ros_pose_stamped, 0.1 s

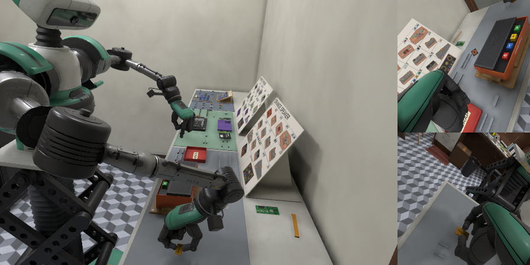R 431 -285 828, 1 0 -100, -99 14 0, 4, tips 18 32 107, 19 59 108, 6 44 67, -9 40 59, -21 40 53. L 405 214 931, 1 0 -100, -77 64 0, 0, tips 21 -44 81, 17 -48 125, 6 -44 74, -10 -40 66, -22 -39 60. Base. Camera 453 -794 1347, 2 93 -37, 100 0 5
right_pose: {position: {x: 0.4315, y: -0.2848, z: 0.8280}, orientation: {x: -0.655, y: 0.756, z: -0.001, w: 0.003}}
right_gripper: {position: 0.0040}
right_thumb: {thumb_x: 0.0182, thumb_y: 0.0324, thumb_z: 0.1067}
right_index: {index_x: 0.0188, index_y: 0.0589, index_z: 0.1082}
right_middle: {middle_x: 0.0064, middle_y: 0.0439, middle_z: 0.0666}
right_ring: {ring_x: -0.0095, ring_y: 0.0403, ring_z: 0.0594}
right_little: {little_x: -0.0210, little_y: 0.0398, little_z: 0.0535}
left_pose: {position: {x: 0.4051, y: 0.2137, z: 0.9308}, orientation: {x: -0.423, y: 0.906, z: 0.000, w: 0.003}}
left_gripper: {position: 0.0000}
left_thumb: {thumb_x: 0.0210, thumb_y: -0.0441, thumb_z: 0.0806}
left_index: {index_x: 0.0175, index_y: -0.0483, index_z: 0.1247}
left_middle: {middle_x: 0.0060, middle_y: -0.0436, middle_z: 0.0745}
left_ring: {ring_x: -0.0098, ring_y: -0.0399, ring_z: 0.0665}
left_little: {little_x: -0.0222, little_y: -0.0387, little_z: 0.0597}
base: {forward: 0.0000, left: 0.0000, turn_left: 0.000}

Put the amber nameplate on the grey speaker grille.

right_pose: {position: {x: 0.4312, y: -0.2852, z: 0.8426}, orientation: {x: -0.655, y: 0.756, z: 0.000, w: 0.002}}
right_gripper: {position: 0.0003}
right_thumb: {thumb_x: 0.0180, thumb_y: 0.0361, thumb_z: 0.1042}
right_index: {index_x: 0.0196, index_y: 0.0534, index_z: 0.1052}
right_middle: {middle_x: 0.0064, middle_y: 0.0439, middle_z: 0.0641}
right_ring: {ring_x: -0.0100, ring_y: 0.0408, ring_z: 0.0573}
right_little: {little_x: -0.0206, little_y: 0.0399, little_z: 0.0527}
left_pose: {position: {x: 0.4050, y: 0.2136, z: 0.9310}, orientation: {x: -0.423, y: 0.906, z: 0.000, w: 0.003}}
left_thumb: {thumb_x: 0.0208, thumb_y: -0.0442, thumb_z: 0.0806}
left_index: {index_x: 0.0168, index_y: -0.0488, index_z: 0.1244}
left_middle: {middle_x: 0.0060, middle_y: -0.0436, middle_z: 0.0744}
left_ring: {ring_x: -0.0098, ring_y: -0.0399, ring_z: 0.0664}
left_little: {little_x: -0.0222, little_y: -0.0384, little_z: 0.0598}
base: {forward: 0.0000, left: 0.0002, turn_left: 0.000}
